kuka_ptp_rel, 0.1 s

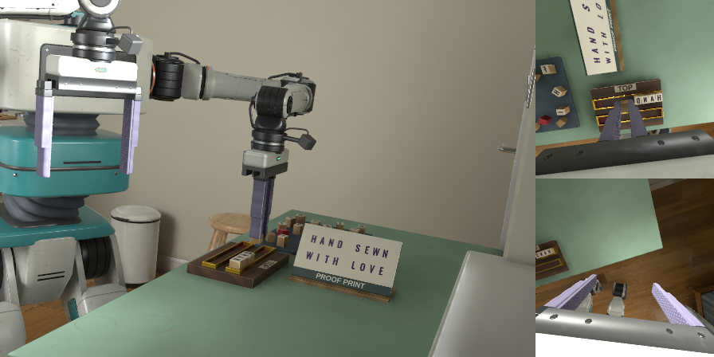R joints 111 37 -91 105 -71 96 -111, 417 -141 227, 0 0 -100, 0 -100 0, 128. L joints 88 58 -90 116 -92 89 83, 406 252 83, 0 0 -100, 43 -90 0, 17. Torso joints 301. Base. Camera 1331 -632 418, -71 68 -17, 68 73 11

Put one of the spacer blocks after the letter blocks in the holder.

R: PTP_REL {A1 0.02, A2 -0.03, A3 0.01, A4 0.01, A5 0.01, A6 0.01, A7 0.05}
L: PTP_REL {A1 -0.31, A2 0.18, A3 -0.15, A4 0.13, A5 -0.33, A6 -0.32, A7 -0.04}
L: GRIP(0.0)
